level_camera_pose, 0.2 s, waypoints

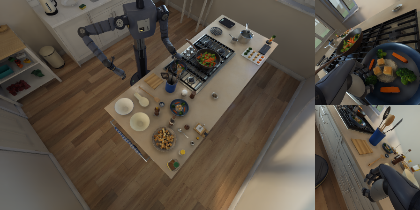R -344 1181 889, 0 100 0, 98 0 -21, 16, tips 15 31 124, 21 62 125, 4 63 125, -13 63 122, -27 65 109. L 284 1220 1146, 0 100 0, -100 0 -2, 21, tips 15 -27 124, 24 -62 125, 6 -64 126, -10 -41 60, -21 -40 55. Base. Camera 2210, 3 91 42, 100 -3 0
R414795472500600500598500479016t500500500i500500500m500500500r500500500l500500500 L571805536500600500400500498021t500500500i500500500m500500500r500500500l500500500 B500500500

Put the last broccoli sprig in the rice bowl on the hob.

R422795475500600500598500480016t500501500i500501500 L571804536500600499400500497025t500502500i500497500m500498500
